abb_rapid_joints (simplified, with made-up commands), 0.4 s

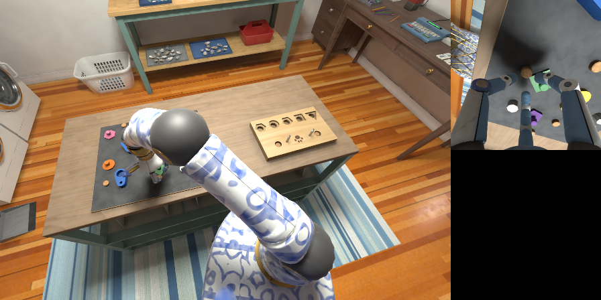R joints -65 50 -4 86 6 44 39, 287 471 56, 0 0 -100, 95 33 0, 34, tips 0 -25 147, 22 13 147, -22 12 147. Torso joints 542. Base. Camera -20 160 774, 53 6 -85, 12 -99 0
MoveAbsJ [-64.9,50.4,-4.0,86.3,6.2,43.9,38.9], v10, fine, tool0;
g_MoveTo 34.4;
Set_thumb [0.0,-25.4,146.9];
Set_index [22.0,12.6,146.6];
Set_middle [-21.7,12.2,147.2];
Set_torso [542.2];
Set_base [0.0,0.0,0.0];

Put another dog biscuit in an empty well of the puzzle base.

MoveAbsJ [-65.6,50.9,-4.3,86.1,6.8,43.3,40.9], v20, fine, tool0;
g_MoveTo 34.6;
Set_thumb [0.0,-25.5,146.9];
Set_index [22.2,12.6,146.5];
Set_middle [-21.9,12.3,147.2];
